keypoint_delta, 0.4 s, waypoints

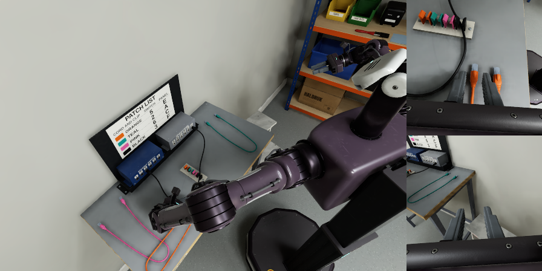R 551 731 1046, -92 39 7, 8 0 100, 30. L -116 925 412, 39 70 59, 84 -1 -54, 26. Base. Camera 965, -4 76 64, 100 6 0

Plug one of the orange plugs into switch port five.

R500500500 L507524509499501500499500500 B500500500
